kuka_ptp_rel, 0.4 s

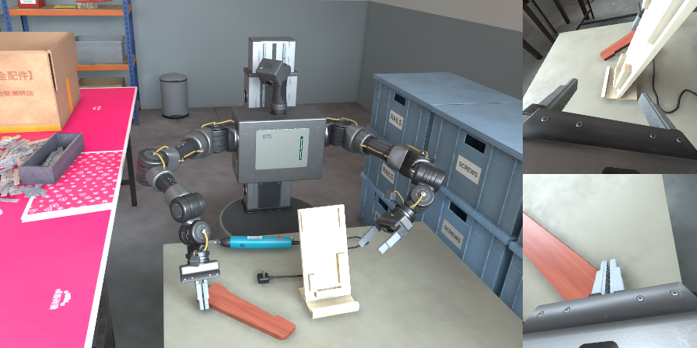R joints 96 43 -107 79 -50 -10 -60, 719 -365 18, 54 5 -84, 9 -100 0, 4. L joints 86 30 -67 64 -59 22 -150, 721 130 170, 29 -80 -52, -91 -6 -41, 110. Torso joints 197. Camera 1748 -424 918, -89 19 -43, 20 98 2

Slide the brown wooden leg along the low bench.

R: PTP_REL {A1 1.45, A2 -0.52, A3 0.27, A4 2.46, A5 -4.03, A6 1.98, A7 0.56}
R: GRIP(6.9)
L: PTP_REL {A1 -0.02, A2 0.07, A3 0.05, A4 0.12, A5 0.01, A6 -0.04, A7 0.04}
